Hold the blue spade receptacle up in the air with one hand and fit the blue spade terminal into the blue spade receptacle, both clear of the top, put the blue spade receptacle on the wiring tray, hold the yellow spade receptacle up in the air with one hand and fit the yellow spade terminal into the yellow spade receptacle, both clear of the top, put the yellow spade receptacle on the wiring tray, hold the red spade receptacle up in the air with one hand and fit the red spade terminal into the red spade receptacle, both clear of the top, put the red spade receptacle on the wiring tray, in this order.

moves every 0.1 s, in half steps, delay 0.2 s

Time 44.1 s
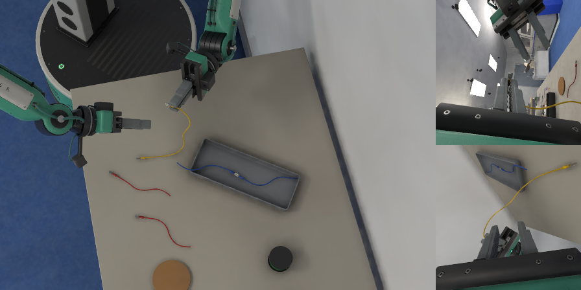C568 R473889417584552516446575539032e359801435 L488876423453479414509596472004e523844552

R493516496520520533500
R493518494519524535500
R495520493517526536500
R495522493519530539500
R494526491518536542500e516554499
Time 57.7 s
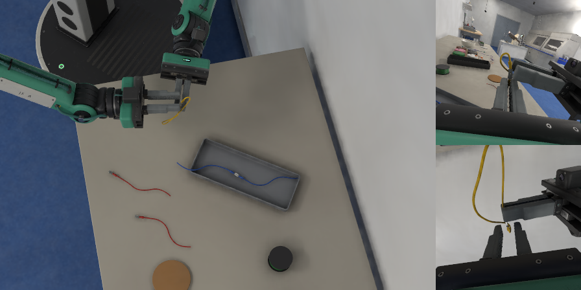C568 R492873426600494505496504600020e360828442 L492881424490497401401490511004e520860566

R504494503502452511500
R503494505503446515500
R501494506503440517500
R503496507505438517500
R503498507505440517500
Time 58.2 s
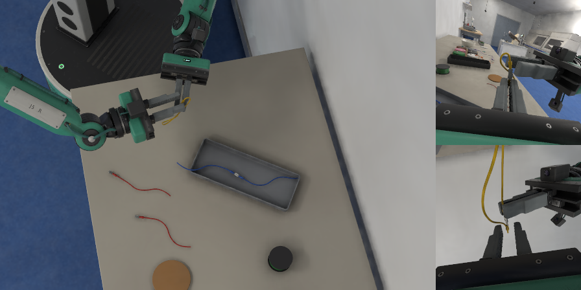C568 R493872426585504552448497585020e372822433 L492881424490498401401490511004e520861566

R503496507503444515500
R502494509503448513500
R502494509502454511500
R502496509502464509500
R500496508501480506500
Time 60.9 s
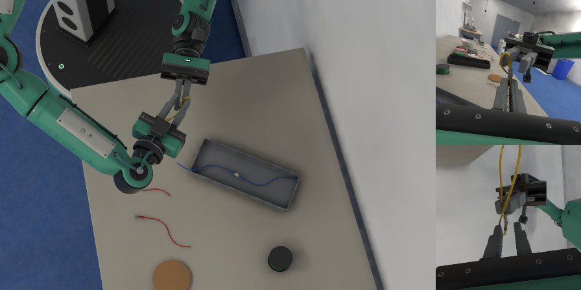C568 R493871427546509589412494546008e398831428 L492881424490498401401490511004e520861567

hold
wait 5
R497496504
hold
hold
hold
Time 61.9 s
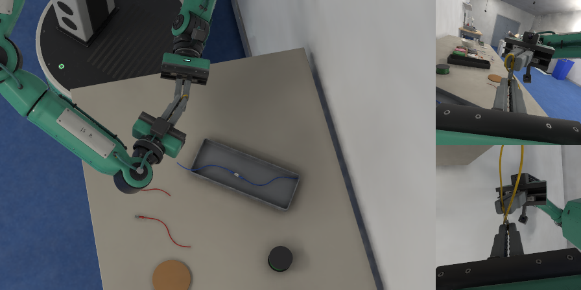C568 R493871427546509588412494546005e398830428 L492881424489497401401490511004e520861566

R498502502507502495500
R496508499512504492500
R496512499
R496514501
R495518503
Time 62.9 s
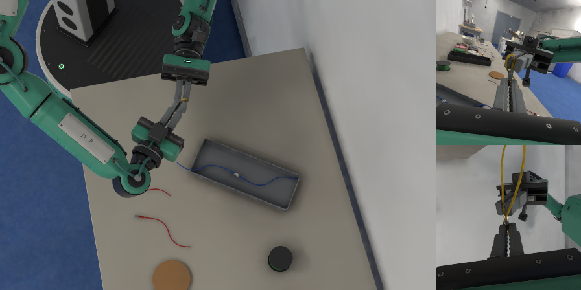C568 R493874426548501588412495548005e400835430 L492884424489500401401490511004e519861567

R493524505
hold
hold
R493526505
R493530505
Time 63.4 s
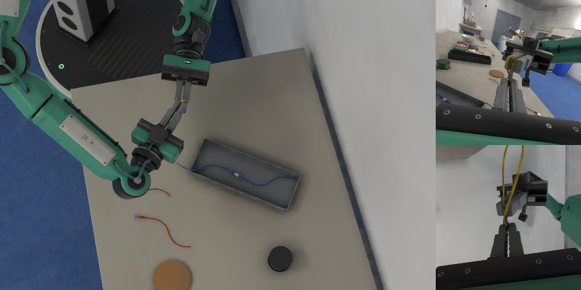C568 R493876426548500588412496548005e401836430 L492884424489501401401490511004e519861567

hold
R493524505
hold
hold
R495510505
R496500507
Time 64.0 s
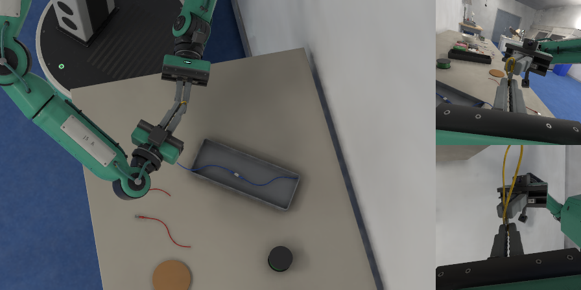C568 R493877425548499588412496548005e402836431 L492885424489502401401490511004e519861567

R498492508
R498490508
R498488508
R500488508
R500492508
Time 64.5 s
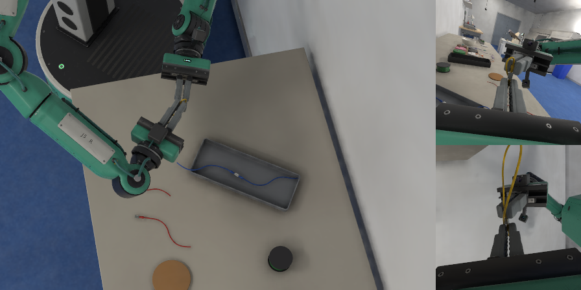C568 R493873426548502588412495548005e399833430 L492881424490498401401490511004e520861567

hold
hold
R500494508
R502490509
hold
L497506504
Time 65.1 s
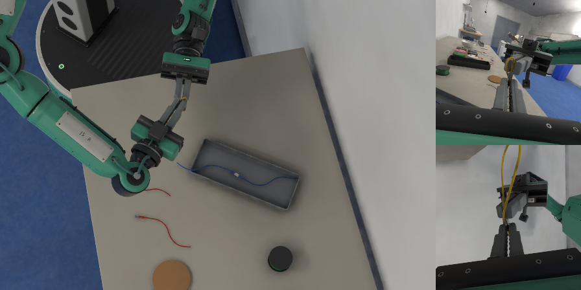C568 R493872426548503588412494548005e398832429 L492880424490497401401490511004e520861567

hold
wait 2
R501496506
R501500506 L497508504502500500515
hold
hold
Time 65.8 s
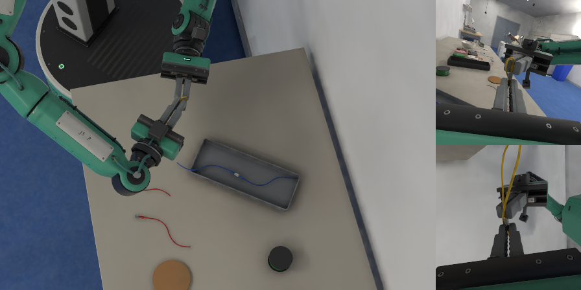C568 R493872426547503588412494548005e399833429 L492880424490496401401489510016e520861567

hold
L498500510
L494500527e508512520
R498496500 L490500547500500500506e506528540
R500486480 L481500551
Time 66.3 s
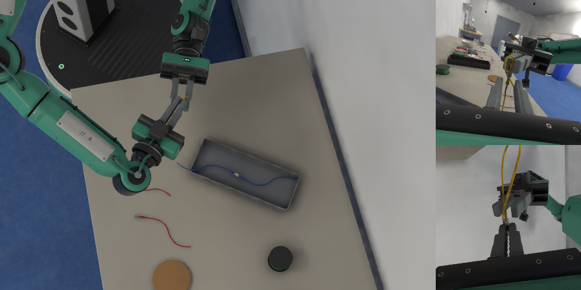C568 R493872426547503588412494548005e399833429 L491881426490497401401489510019e520862569

R508478459498506498500 L473498541
R532482453496526489500 L479496522
R555492462495548483500 L490496508
R561500474494562480500
R555506479491570484500
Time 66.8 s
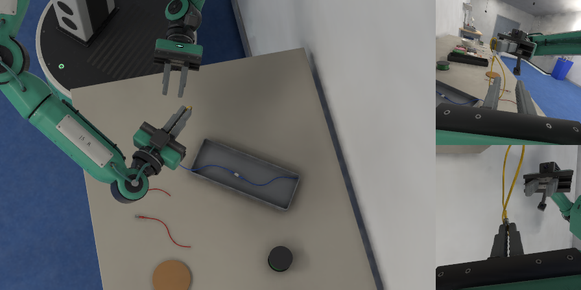C568 R501869416567500575425503567005e399833430 L487881433490497401401489510025e518869577

R551510480492572490500
R551514480495572495500
R552516478496572501500
R552520478498570510500
R552522478500568520500
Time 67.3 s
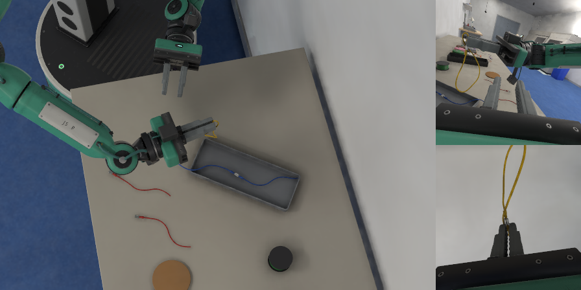C568 R514873411596499527474512596005e385838436 L487881433490497401401489510025e518869577

R551524480503566527500 L499496504
R551526480505562536500
R551528482508558542500
R551530482512552549500e579508484
R548536485515544554500e599492473
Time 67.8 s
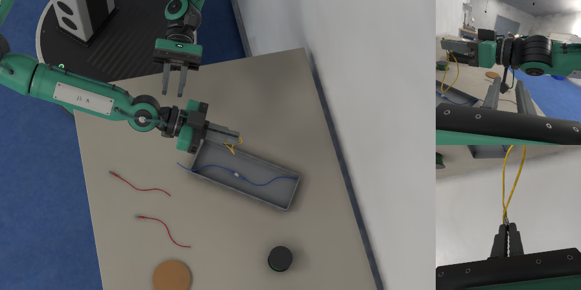C568 R530881404590529467531511594005e389849441 L487881434490497401401489510025e518869577

R543540488519534559500
R537542489522528562500
R530546492526520564500
R525550497528512563500
R521562498527506559500
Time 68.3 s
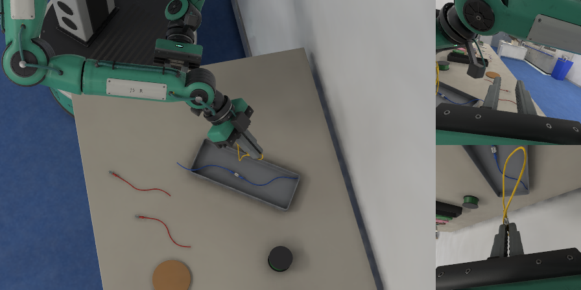C568 R540893399549576458548518586005e418845435 L487881433490497401401489510025e518869577

R516574499523502548500
R508572502514500529500
R501562504
R497536504
hold
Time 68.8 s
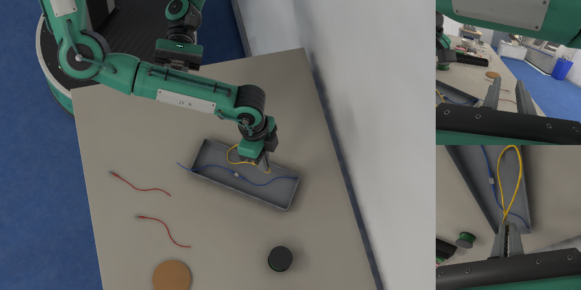C568 R543911399523592469543519588005e441844440 L487881433490497401401489510025e518869577

hold
hold
hold
R500502502
R500506502
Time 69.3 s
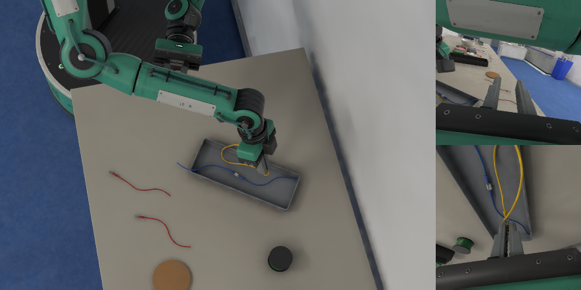C568 R543912399524592469543519588005e441845440 L487881433490497401401489510025e518869577

R499508504
R499508504
R497508504
R500508502
R500506502
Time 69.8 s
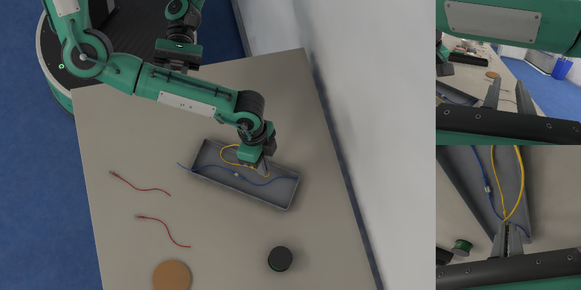C568 R543914399524592469544519588005e442846441 L487881433490497401401489510025e518869577

R499504504
R497504504
R500504502
R500504502
R500504502
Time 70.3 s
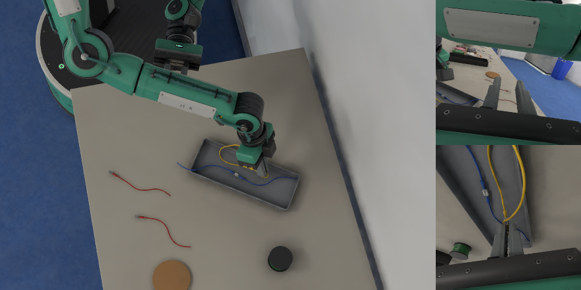C568 R543917399524592469543519588005e443846442 L487881433490497401401489510025e518869577

R497504504
R499502504
R500502502
R500504502
R500504502
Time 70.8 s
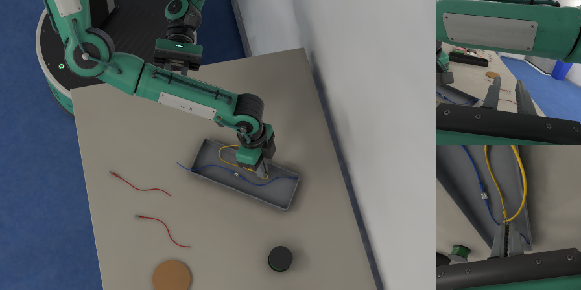C568 R543918398524592469543519588005e443847443 L487881433490497401401489510025e518869577

R499504504
R499504504
R499504504
R499496504
hold
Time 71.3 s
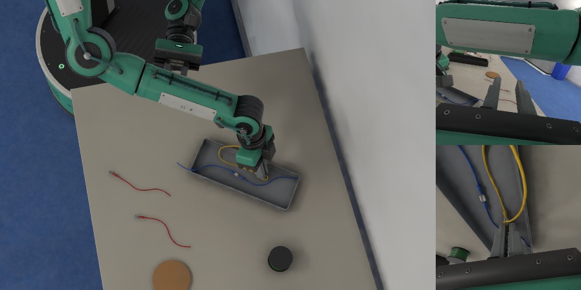C568 R543920398524592468544519588005e444848443 L487881434490497401401489510025e518869577

hold
R498498502
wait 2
R499496504
R499494504
R500492502500500500511
R500492502
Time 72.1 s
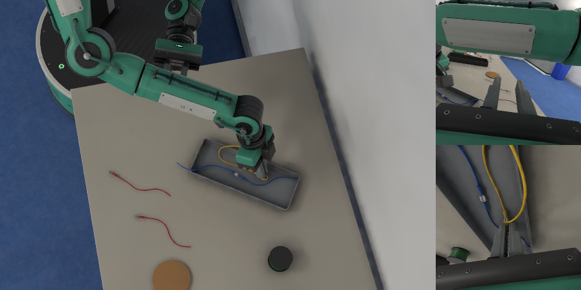C568 R543920399524592469543519588005e443848443 L487881433490497401401489510025e518869577

hold
hold
hold
hold
R491468506500502500500
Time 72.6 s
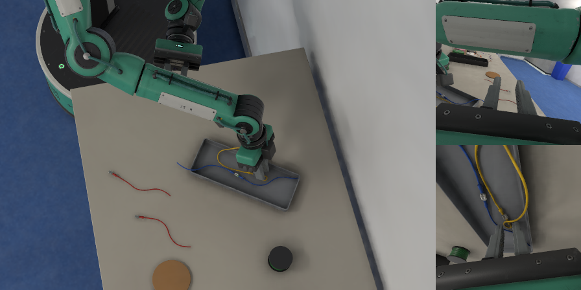C568 R543919398524592469544519588016e443847443 L487881433490497401401489510025e518869577

R480438508501506496516
R460430498508524483500
R443442490516542473500
R438458485521552468500
R442472484526556464500
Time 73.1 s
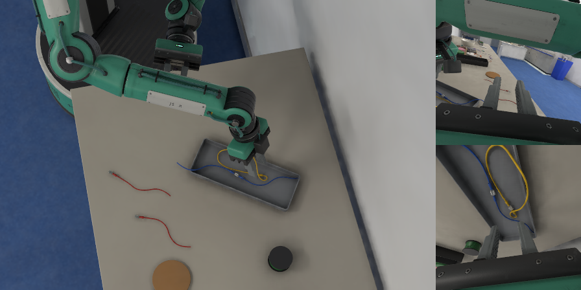C568 R536907398529591469559508580032e430846438 L487881434490497401401489511025e518869577

R444480482528554465500
R443482480528554465500e429506500
R441486480529554467500
R441488480531552468500
R441490480531550468500
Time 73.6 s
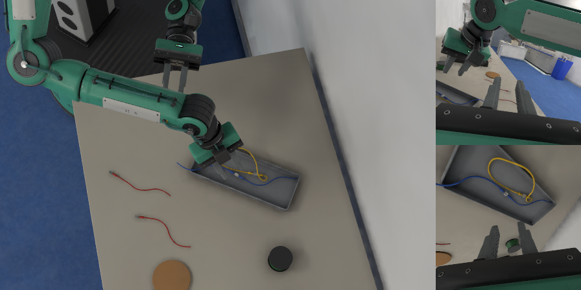C568 R519901392543586474588466533032e409849438 L487881433490497401401489511025e518869577

R441490480534550466500 L501496504498500498500
R441492478537550467500 L506492501497502485500
R443492478539550469500 L511488498492502468500
R441494478539548471500 L513484497488502449500
R441496480541546472500 L513486497486504438500
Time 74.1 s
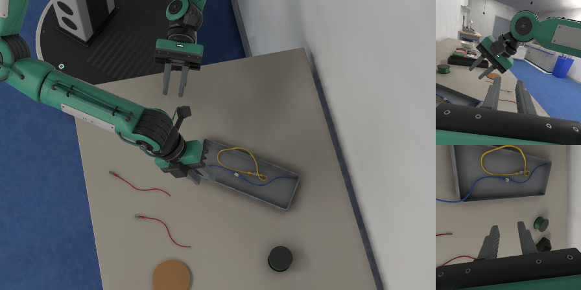C568 R504899386557579478576439476032e392851442 L489880433488495401401506512025e520867576

R441496480543546470500 L513486497483504433500
R441496478543544470500 L513484497482502431500e536458475
R441498480544544472500e465506519 L513484497482502431500e530460475
R443498480546542473500 L511486496481502433500e521466478
R443500480550540474500 L511486498479500432500e517470479
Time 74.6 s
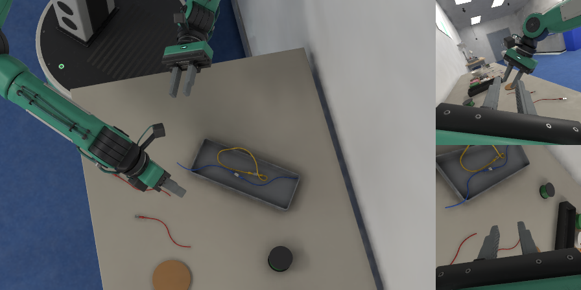C568 R490899380567572482543442431032e380853448 L492877431481490402420560509025e529858571

R441506480550540474500 L511486498477500434500e513472478
R443508480552538476500 L513486497477498434500e508474479
R443516480552536476500 L513486497475498434500e506478481
R443530480550532478500 L513486497474496436500e502480482
R444548482542528482500 L511486496477496442500
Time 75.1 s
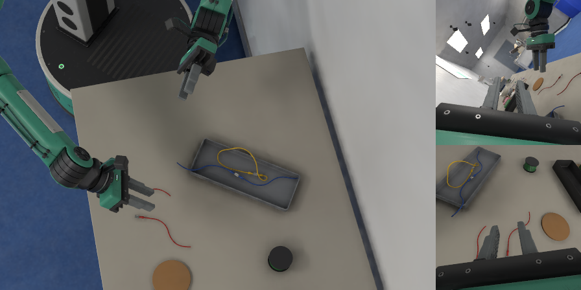C568 R473902373579561488499483401032e375856454 L496874429473483405476597489025e533852567

R462556488527518489500 L511486498481498455500
R484556497 L511488498486498469500
R498532502 L506492499493498484500
L504494503
hold
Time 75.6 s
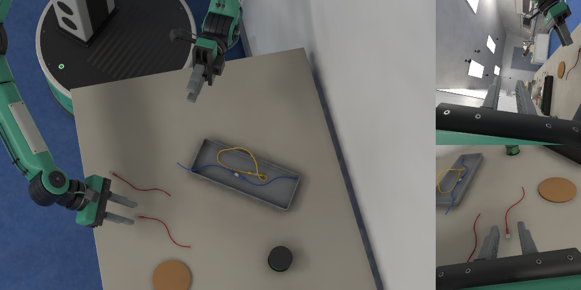C568 R466914370581557490488500401032e379862457 L499872428469480407507597477025e533849564

R500496502500500500500 L499496504500500500500
hold
hold
L499498504
R499496504
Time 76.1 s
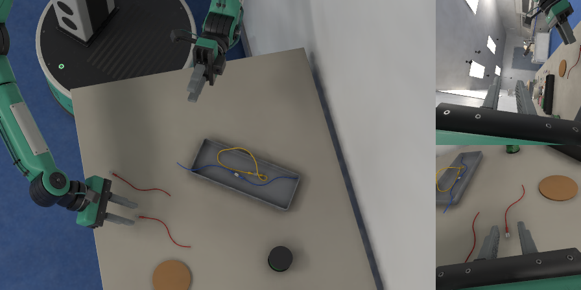C568 R467914370581557490488500401032e380862457 L499872428469480407507597477025e533849564

hold
hold
L499498504
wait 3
R505512507500498500482
R510528510
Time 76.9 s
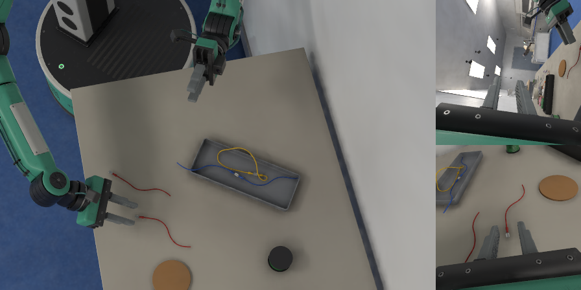C568 R466914370581557490488500401028e379862457 L498872428469480407507597477025e533849565

R510532510500498500500 L499498504
R507526507
R501514506
R499502504
hold
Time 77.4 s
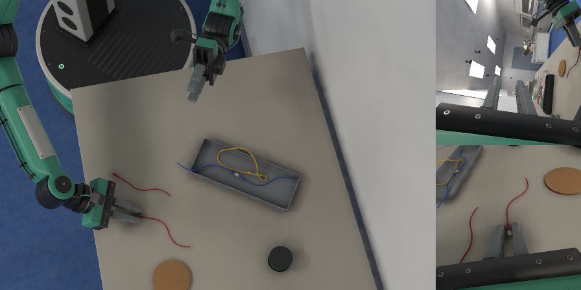C568 R468921372582557491489500401014e384864457 L499872428469480407507597477025e533849565

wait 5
R500496502
hold
hold
hold
R500498502500498500487
hold
hold
hold
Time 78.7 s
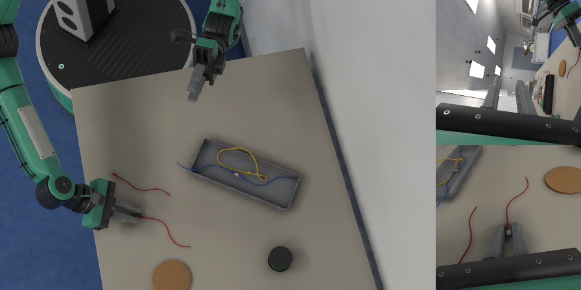C568 R468921371582557492490500401007e384864457 L498872428469480407507597477025e533849565

R499482504500502500500
R499456506502502498500
R503426515514504491500
R510406531533506480500
R517404548548508473500
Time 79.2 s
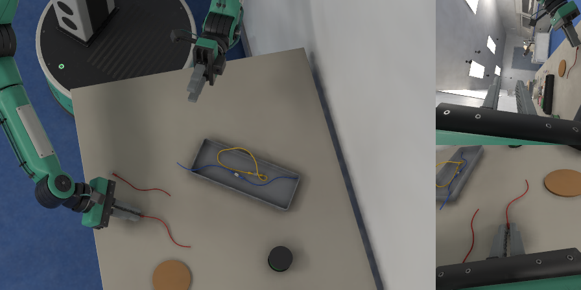C568 R468915372582557492489502401007e380862457 L498872428469480407507597477025e533849565

R522408560557508471500
R529416569561506472500
R531422576561504474500e486508518
R532428582562500476500
R534430585564498478500
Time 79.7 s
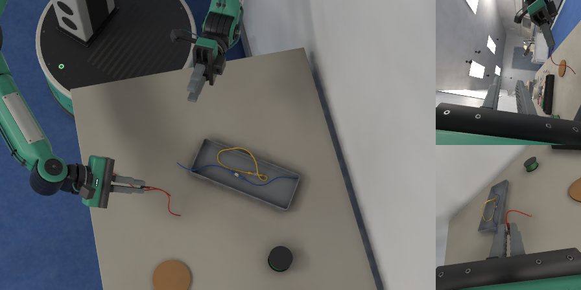C568 R474892386593537508487550414007e374863461 L498872428469480407507597477025e533849565

R536436585561494480500
R538440585561492482500
R542448586559490483500
R546456585551490488500
R546470575534492493500
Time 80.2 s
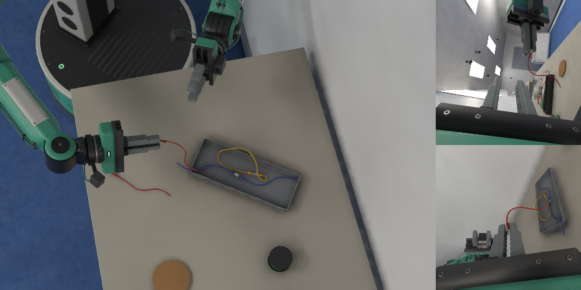C568 R484876408596511525501590456007e373867468 L498872428469480407507597477025e533849565

R539486559515496495500
R527496538
R511498517500500500500
R501498504
hold
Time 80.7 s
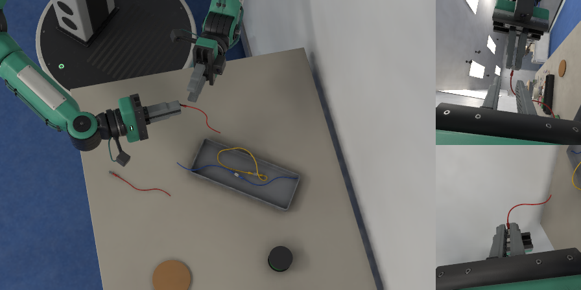C568 R494871423595501530507597476007e375870471 L499872428469480407507597477025e533849565

hold
hold
hold
R499498504
hold
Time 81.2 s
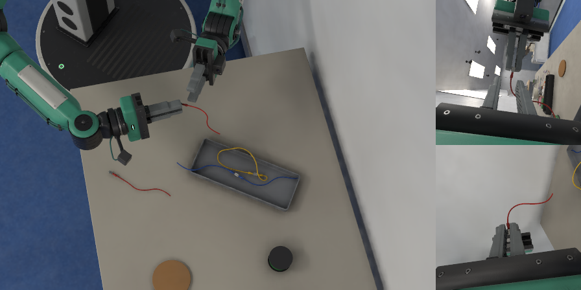C568 R493871423595501530507597476007e375870471 L498872428469480407507597477025e533849565

hold
hold
hold
L494498489500502498490
L487500473500504498500
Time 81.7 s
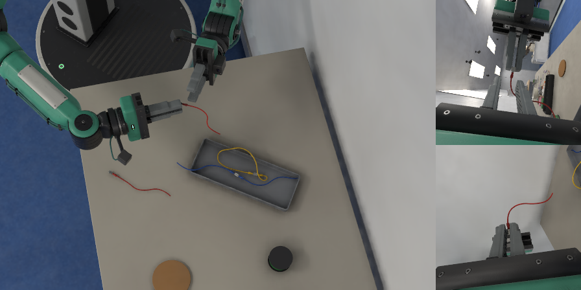C568 R493871423595501530507597476007e375870471 L498872428469480407507597477025e533849565

L484498468500504498500
L487496475502504498500
L494494489
L498496500
hold
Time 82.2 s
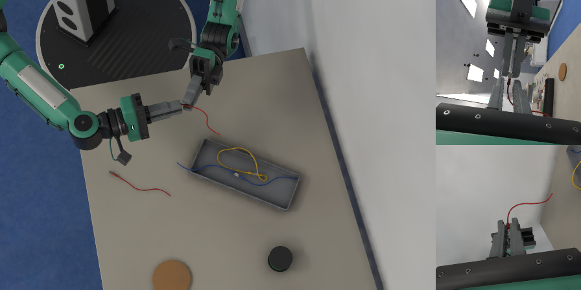C568 R493871423595501530507597476007e375870471 L496872421465482408508597478015e528844557

hold
L497498504500500500485
hold
L499498504
hold
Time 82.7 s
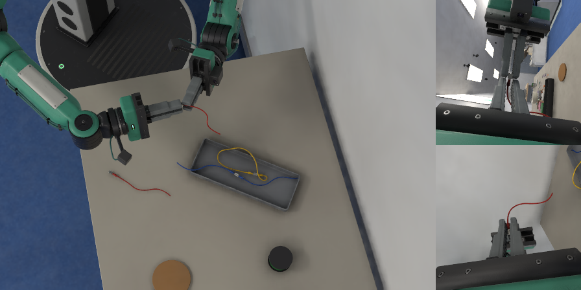C568 R493871423595501530507597476007e375870471 L496872421466482408507597478005e528845557

hold
hold
hold
R499496504500500500511
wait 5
R494498501 L499496504
